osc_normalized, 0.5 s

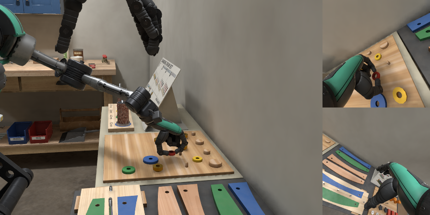R 417 -385 414, 0 0 -100, 100 0 0, 96, tips 15 -12 123, 21 106 124, 4 106 125, -13 107 122, -28 104 102. L 586 96 26, 2 1 -100, -96 -30 -2, 11, tips 17 -28 107, 17 -64 108, 6 -44 65, -10 -41 58, -21 -41 53. Base. Camera 439 -808 445, 12 95 -27, 99 -12 1

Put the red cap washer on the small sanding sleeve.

[0.000, 0.000, 0.000, 0.000, 0.000, 0.000, -1.00, 0.000, 0.000, 0.000, 0.000, 0.000, 0.000, 0.000, 0.000, 0.000, 0.000, 0.000, 0.000, 0.000, 0.000, 0.000, -0.153, 0.602, 0.295, -0.007, 0.016, 0.142, 1.00, 0.001, -0.015, -0.008, 0.004, 0.016, -0.011, 0.000, -0.002, -0.003, 0.001, -0.001, -0.004, -0.006, -0.012, -0.010, 0.000, 0.000, 0.000]
